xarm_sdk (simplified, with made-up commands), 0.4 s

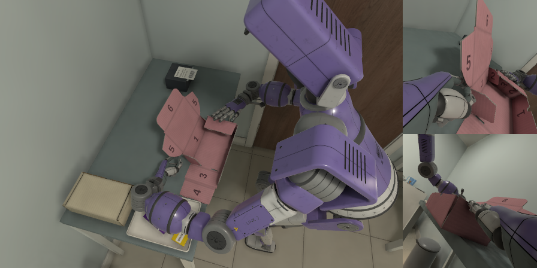R 353 -191 723, 25 66 -71, 38 60 70, 30, tips 55 104 74, 27 143 97, 4 154 102, -17 145 98. L 442 104 778, -73 -52 -45, -63 76 14, 0, tips 33 -78 94, 29 -110 121, 5 -40 64, -10 -38 59. Base. Camera 236 501 1670, 18 -53 -83, -95 -32 -1
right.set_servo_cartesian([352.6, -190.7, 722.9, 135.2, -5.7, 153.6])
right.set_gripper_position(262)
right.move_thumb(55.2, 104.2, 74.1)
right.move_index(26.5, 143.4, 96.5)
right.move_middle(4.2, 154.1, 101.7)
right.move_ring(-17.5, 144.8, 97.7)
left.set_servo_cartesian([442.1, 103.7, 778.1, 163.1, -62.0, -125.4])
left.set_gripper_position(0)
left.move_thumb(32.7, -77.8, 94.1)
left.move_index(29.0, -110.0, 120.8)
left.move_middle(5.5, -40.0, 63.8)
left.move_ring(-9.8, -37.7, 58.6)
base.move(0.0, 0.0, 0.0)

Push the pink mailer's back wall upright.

right.set_servo_cartesian([351.4, -190.1, 712.1, 138.1, -6.8, 153.4])
right.set_gripper_position(129)
right.move_thumb(55.1, 104.0, 74.4)
right.move_index(26.5, 136.4, 104.6)
right.move_middle(3.8, 151.6, 103.6)
right.move_ring(-18.5, 128.9, 111.6)
left.set_servo_cartesian([428.5, 108.3, 776.2, 189.9, -54.0, -157.4])
left.move_thumb(32.6, -77.7, 94.0)
left.move_index(28.5, -108.4, 121.6)
left.move_middle(5.5, -40.0, 63.7)
left.move_ring(-9.8, -37.8, 58.5)
base.move(0.1, 0.0, 0.0)
